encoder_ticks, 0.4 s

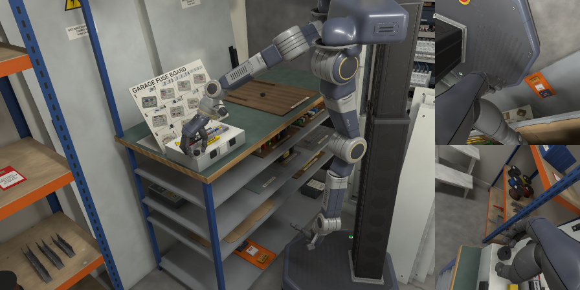R joints -62 91 124 63 -71 -34 -59, 548 142 939, 0 0 -100, 79 61 0, 35, tips 15 22 124, 24 72 125, 6 72 125, -10 41 66, -21 39 60. L joints 37 -10 2 17 70 -37 47, 171 93 512, 72 -58 -38, 49 6 87, 96, tips 15 12 123, 21 -106 124, 4 -106 125, -13 -107 122, -28 -104 102. Torso joints 661. Base. Camera 162 1231 1616, 23 -84 -50, -97 -21 -10
1341,3085,3454,2768,1235,1657,1374,35,15,22,124,24,72,125,6,72,125,-10,41,66,-21,39,60,2471,1936,2073,2246,2848,1627,2585,96,15,12,123,21,-106,124,4,-106,125,-13,-107,122,-28,-104,102,661,0,0,2048

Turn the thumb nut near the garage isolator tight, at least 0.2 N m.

1366,3076,3446,2746,1232,1646,1376,35,15,23,125,24,71,125,6,72,126,-10,40,65,-21,39,60,2472,1937,2071,2246,2849,1627,2586,96,15,12,123,21,-106,124,4,-106,125,-13,-107,122,-28,-104,102,661,0,0,2048
